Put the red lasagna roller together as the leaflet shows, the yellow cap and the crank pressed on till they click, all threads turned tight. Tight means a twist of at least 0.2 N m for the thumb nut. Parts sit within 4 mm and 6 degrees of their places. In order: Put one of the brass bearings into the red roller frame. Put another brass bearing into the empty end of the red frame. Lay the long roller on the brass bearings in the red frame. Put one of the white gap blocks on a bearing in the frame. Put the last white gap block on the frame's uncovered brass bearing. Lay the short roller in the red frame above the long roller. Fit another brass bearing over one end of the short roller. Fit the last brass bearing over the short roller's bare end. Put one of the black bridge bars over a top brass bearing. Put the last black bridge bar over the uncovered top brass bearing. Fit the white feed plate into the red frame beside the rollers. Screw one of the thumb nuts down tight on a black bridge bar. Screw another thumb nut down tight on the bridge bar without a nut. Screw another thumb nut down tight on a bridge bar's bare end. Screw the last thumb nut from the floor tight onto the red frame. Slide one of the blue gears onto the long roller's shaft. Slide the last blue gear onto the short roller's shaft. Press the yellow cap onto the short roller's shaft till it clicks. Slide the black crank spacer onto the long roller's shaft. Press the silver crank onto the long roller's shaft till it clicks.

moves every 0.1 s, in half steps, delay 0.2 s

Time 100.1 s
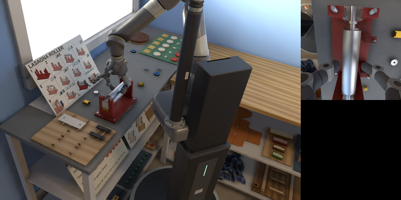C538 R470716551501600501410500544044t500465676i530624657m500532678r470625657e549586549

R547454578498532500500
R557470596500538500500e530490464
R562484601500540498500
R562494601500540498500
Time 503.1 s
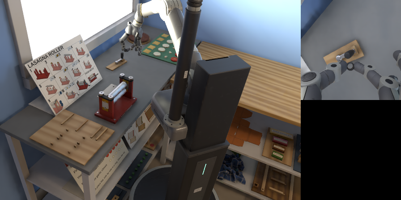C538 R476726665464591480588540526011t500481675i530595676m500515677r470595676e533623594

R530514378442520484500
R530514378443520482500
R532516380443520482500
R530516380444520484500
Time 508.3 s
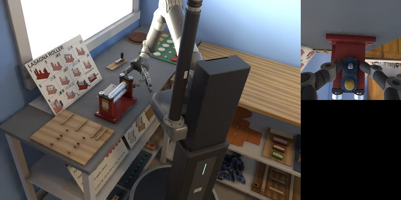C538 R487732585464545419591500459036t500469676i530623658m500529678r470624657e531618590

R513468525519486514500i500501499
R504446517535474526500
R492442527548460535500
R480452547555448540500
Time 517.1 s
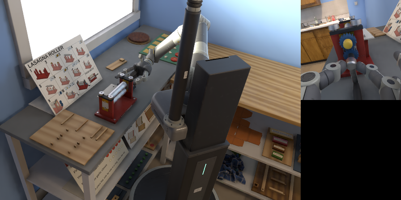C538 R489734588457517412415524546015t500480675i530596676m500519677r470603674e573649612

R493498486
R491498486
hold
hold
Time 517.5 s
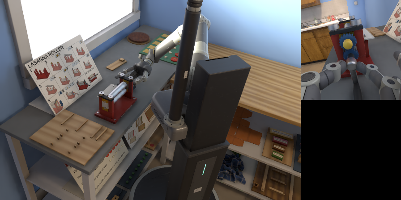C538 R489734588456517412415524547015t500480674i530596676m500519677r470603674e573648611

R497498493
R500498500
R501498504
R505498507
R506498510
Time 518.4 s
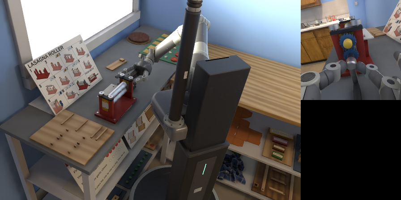C538 R489734589457517411415524546016t500480675i530596676m500519678r470603674e574649612

R502500502t500511496m500481492r500503498
R500500500t500499500m500499500r500501500
R500498498t500499500m500501500
Rt500498500m500502500
Rt500497500m500503500r500500501
R502500502t500492500i500508496m500507500r500506496
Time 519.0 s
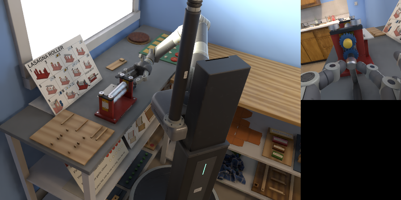C538 R489733589456517412415524547020t500478675i530596676m500521678r470603674e574649612

R510500521i500517491m500508499r500513491
R520500541i500517490m500505500r500516489
R529500557t500497500i500516489r500514489
R532502562i500513490r500509493
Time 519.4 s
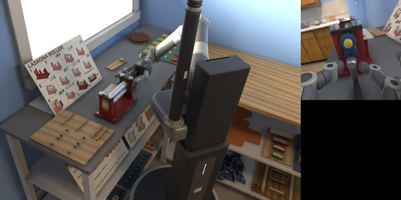C538 R491733592456517412415524547033t500472675i530607670m500528678r470611668e575650612

R526502553i500510492
R517500536i500506495r500505496
R508500518r500503497
Rr500502498
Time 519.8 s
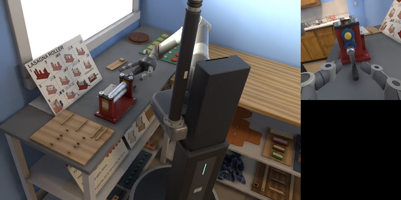C538 R497734604456517412415524547036t500470675i530622659m500529678r470622660e576655613

Ri500501499r500502498
Rr500504496
R500496500t500495501m500504500
R505484507t500488501m500511500
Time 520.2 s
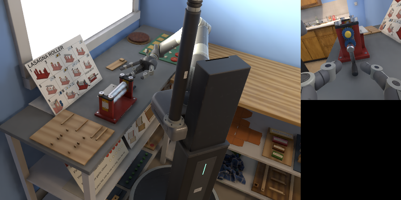C538 R498734606457517412415524546036t500470675i530624657m500529678r470622660e576655613

R507470514r500504496
R511452525t500492500
R516436532
R517430534
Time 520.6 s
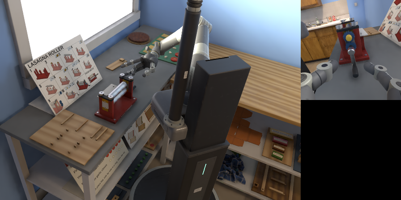C538 R499727609456517412415524547057t500459676i530624657m500539678r470622660e577652612

R516434532
R513450525
R509466516
R505482507
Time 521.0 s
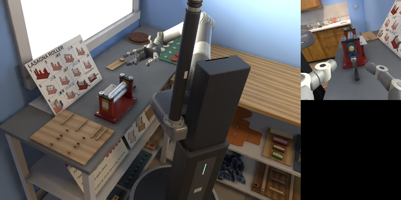C538 R503712616456517412415524547059t500458676i530624657m500540678r470622660e579646610

hold
hold
hold
hold
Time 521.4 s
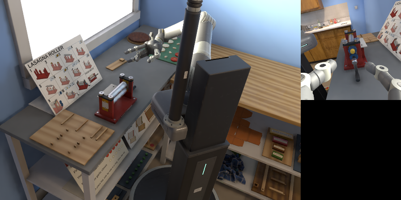C538 R503711617456517412415524547059t500458676i530624657m500540678r470622660e580645610

hold
hold
hold
hold
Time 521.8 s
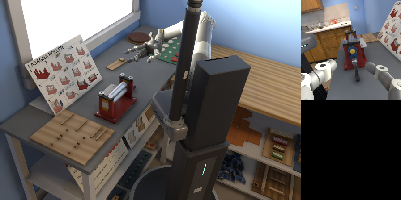C538 R503711617457517411415524546059t500458676i530624657m500540678r470622660e580646610

hold
hold
hold
hold
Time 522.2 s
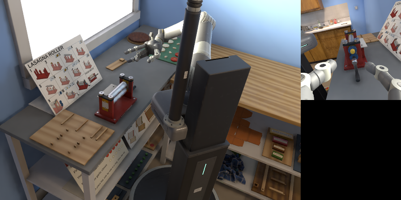C538 R503711617457517411415524546059t500458676i530624657m500540678r470622660e580646610

done
